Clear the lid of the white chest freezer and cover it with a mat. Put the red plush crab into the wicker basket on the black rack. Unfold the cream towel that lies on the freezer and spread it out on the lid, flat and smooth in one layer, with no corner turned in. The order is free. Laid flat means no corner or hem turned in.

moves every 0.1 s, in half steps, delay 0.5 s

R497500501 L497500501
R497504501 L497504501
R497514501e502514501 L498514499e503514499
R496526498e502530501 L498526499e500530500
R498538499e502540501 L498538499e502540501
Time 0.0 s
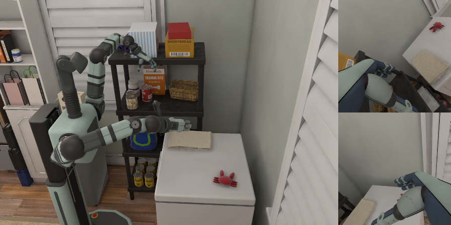C532 R503674511503547588598514489080t513490603i518589604m503590605r489590602e410655443 L457668649500600501400500507081t513510603i518411604m503411605r489410602e399629603

R498546499e503544499 L498548499e506542496
R497552501e503544499 L496552500e507542494
R498546499e503542499 L496546500e504542497
R496538498e502540501 L497538501e500540500
R496536500e502540501 L498538499e502540501
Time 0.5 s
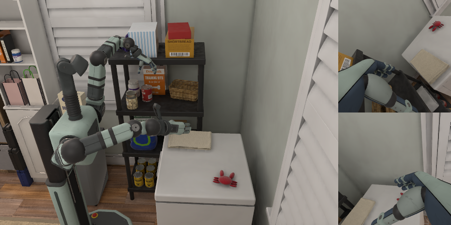C532 R503678511503547588598514489080t513490603i518589604m503590605r489590602e410659443 L457672649500600501400500507081t513510603i518411604m503411605r489410602e400632603

R497538501e502540501 L498538499e502540501
R498538499e502540501 L497538501e502540501
R498536499e502540501 L497538501e500540500
R498536499e502540501 L498538499e500540500
R497540501e502540501 L496538498e502540501
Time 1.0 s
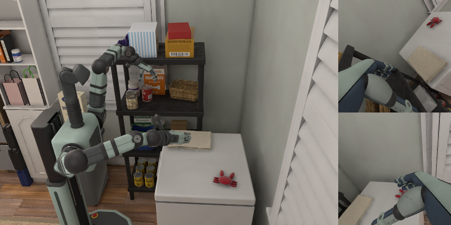C532 R503691511503547588598514489080t513490603i518589604m503590605r489590602e410670442 L457685649500600501400500507081t513510603i518411604m503411605r489410602e400643602

R497540501e502540501 L496538500e502540501
R497534501e501538503 L497536501e499540502
R498524499e500534504 L498526499e495538506
Le497522505
L497502501
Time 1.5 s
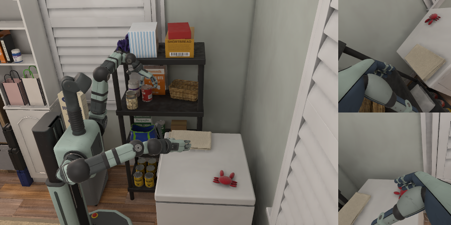C532 R503702511503547588598514489080t513490603i518589604m503590605r489590602e410681442 L457696649500600501400500507081t513510603i518411604m503411605r489410602e400654602

hold
hold
hold
R489508490491500496500t500501500i500499500m500499500r500499500 L524516472499500497500t500499500i500501500m500501500r500501500e507500475
R481516480483500494500t500504501i500498501r500497500 L548530445498500495500t500496501i500502501r500503500e520504452
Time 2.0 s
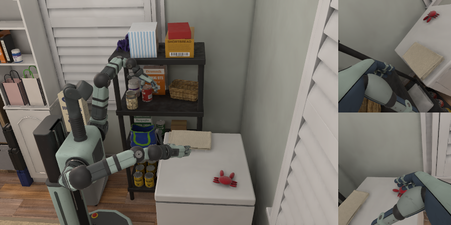C532 R503708511503547588598514489080t513490603i518589604m503590605r489590602e410690443 L457702649500600501400500507081t513510603i518411604m503411605r489410602e399664603

R479518475479500492500t500511503i500494502m500496501 L556536433499502493500t500499500i500501500r500501500
R481518475479500492500t500502501i500497501m500498500r500499500 L558536432497502492500t500499500i500501500m500502500r500501500
R480516477479502492500t500501500i500499500m500501500r500498500 L559536435497502492500i500501500r500501500
R479516479479502492500t500504501i500498501m500500499r500497500 L558536439497500492500t500498501i500503501r500502500
R476514480479500492500t500499500i500503499m500499500r500499500 L556536438497500492500t500497501r500503500
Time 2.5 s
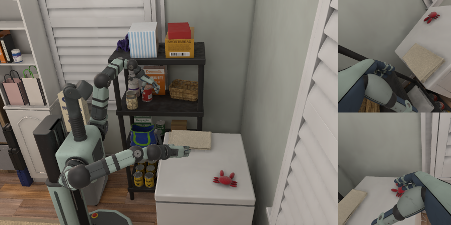C532 R502710510504551586599511488080t513490603i518588605m503589605r489589602e409690443 L461705645501600500400501507081t513510603i518412605m503411605r489411602e400663601

R477516478478500494500t500501500i500500499m500495500r500497500 L556536438497502492500i500503501m500502500r500501500
R479516479478500494500m500499500 L557536436497502492500i500501500m500501500r500503500
R481518480479500492500t500506501i500498501m500498500r500496500 L557538436497500492500t500494501i500503500m500502500r500503500
R479518479479500492500t500499500i500500499m500499500r500499500e485502491 L558536439497500492500t500499500i500500499r500501500e517514473
R479516479479500492500t500501499i500496500m500495500r500497500e489508486 L558536439497502492500t500498500i500502500m500505500r500503500e505504489
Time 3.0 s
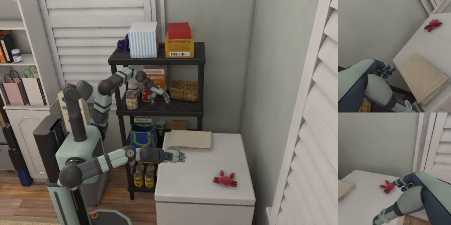C532 R497715502509566574599502486075t513497605i518583606m503587605r490585602e403687441 L478714627508600498401508508081t513507604i518415605m503413605r490413602e408666587

R479514479479500492500t500500499i500497499m500495500r500498500e491510487 L557536436497502492500t500498500m500502500e503502495
R479516479479502492500i500497500m500495500r500497500e492512485 L556536438497502492500t500489501i500507501m500504500r500504500e509506495
R478516481479502492500i500499500m500499500e493514486 L556534438497502492500t500500499i500502500r500502500e513506501
R478518481478500494500t500508501i500495501m500497500r500497500e493516486 L558536437497500492500t499500500m500501500r500503500e515504511
R478518481478500494500t500501500i500499500m500499500r500499500e495516487 L558534437497500492500t500491500i500505500m500505500r500502500e521506516
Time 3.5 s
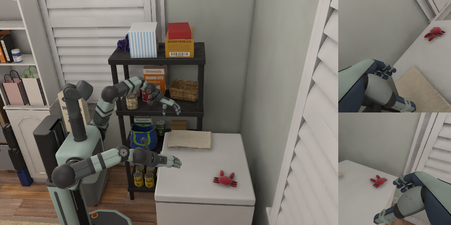C532 R492720496514579560599493486072t512498605i518582606m503584605r490582602e397685440 L495724610515599495402515509074t513502605i518418605m503415605r490416602e414671576

R481516480479500492500t500503500i500497500m500496500r500497500e496516485 L556534438497502492500t500500499i500501500m500503500r500503500e528510520
R481516480479500492500t500499499i500501499m500499500e496518485 L558534439497502492500t500499500i500501500m500501500e536514517
R478518481481500493500t500506500i500497500m500497500r500497500e498518486 L558534439497500492500t500493499i500505500m500504500r500502500e542522509
R478518481481502493500t500499500i500500499m500499500r500499500e498520486 L558536437497500492500t500501500i500501500m500503500e547530504
R478518481478502494500t500502500i500496500m500496500r500497500e500520487 L557536436497502492500t500496500i500501500m500502500r500503500e548536501
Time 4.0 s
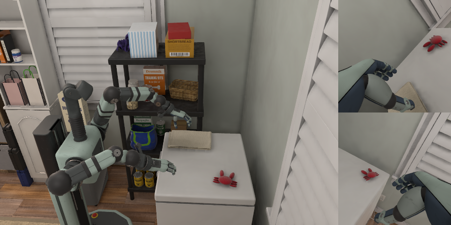C532 R487725489520588543598484488062t513502605i518576606m503578605r490578602e393689435 L512735592521597492403522510066t513499605i518421606m503419605r490421602e417672577

R480518482478500494500i500499500m500499500e501520487 L558534439498502490500t500503500i500500499m500502500r500502500e550544493
R480518482479500492500t500510500i500495501m500498500r500496500e500520487 L557534440498502490500i500500499e552548493
R479518479479500492500t500501500i500497500m500498500r500498500e500522487 L558536439497500492500i500499500m500501500r500502500e553554492
R478518481478500494500t500502500i500497500m500495500r500497500e501522487 L559534441497500492500t500495500i500502501m500502500r500503500e552562483
R478518481478502494500t500502500m500498500e503522488 L558536439497502492500t500501499i500503500r500501500
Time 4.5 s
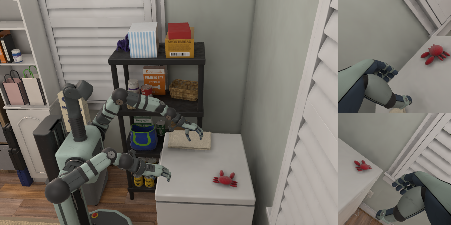C532 R482730482526593525596475491058t513504605i518575605m503575605r490575602e392695431 L529744574527596489405528511055t513493605i518426606m504425605r490424602e426677580

R480518482479502492500t501511499i500495500m500497500r500497500e502520490 L558536439497502492500t500498500i500504500m500504500r500503500
R480518482479500492500t500501500i500498500m500498500e498518490 L558536439497500492500t500501500i500499500m500501500
R480516482481500493500t500502500i500498500 L554532446497500492500t500493500i500502500m500502500
R487510490488500497500t499497500i500501500m500498500 L531520466t500499500i500501500
R494502499m500499500 Lt500498500m500502500
